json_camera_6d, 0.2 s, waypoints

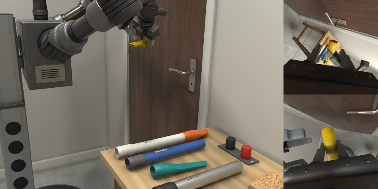R 15 -225 1202, -2 52 86, 74 58 -33, 35. L -12 -281 1250, 62 77 -15, 60 -59 -54, 58. Camera 463, 1 -96 -29
{"right": {"position": [0.015, -0.225, 1.202], "rotation": [0.671, -0.627, 0.396, 0.741, 0.582, -0.335], "gripper": 0.035}, "left": {"position": [-0.012, -0.281, 1.250], "rotation": [0.507, -0.244, 0.827, 0.600, -0.588, -0.542], "gripper": 0.058}}

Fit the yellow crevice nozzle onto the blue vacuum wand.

{"right": {"position": [0.005, -0.239, 1.215], "rotation": [0.657, -0.632, 0.410, 0.751, 0.591, -0.293], "gripper": 0.000}, "left": {"position": [-0.012, -0.280, 1.250], "rotation": [0.508, -0.244, 0.826, 0.600, -0.588, -0.542], "gripper": 0.058}}
